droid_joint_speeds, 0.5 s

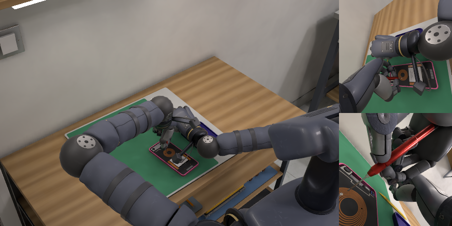R joints 68 15 -91 88 -20 -66 81, 681 37 835, 77 -5 -64, 62 31 72, 0, tips 35 65 102, 21 42 64, 5 40 64, -10 38 59, -22 38 55. L joints 108 35 -113 100 86 -54 27, 554 110 849, -11 19 -97, -77 61 21, 0, tips 18 -36 106, 19 -57 108, 6 -45 63, -10 -43 56, -22 -42 51. Torso joints 560. Base. Camera -283 470 1796, 69 -31 -66, -39 -92 2

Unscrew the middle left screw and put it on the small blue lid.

[0.00, 0.00, 0.00, 0.00, 0.00, 0.00, 0.00, 1.00, 0.000, 0.000, 0.000, 0.000, 0.000, 0.000, 0.000, 0.000, 0.000, 0.000, 0.000, 0.000, 0.000, 0.000, 0.000, -0.33, -0.02, 0.40, -0.44, 0.82, -0.32, -2.44, 1.00, 0.000, 0.000, 0.000, 0.000, 0.000, 0.000, 0.000, 0.000, 0.000, 0.000, 0.000, 0.000, 0.000, 0.000, 0.000, 0.001, 0.000, 0.000, 0.000]
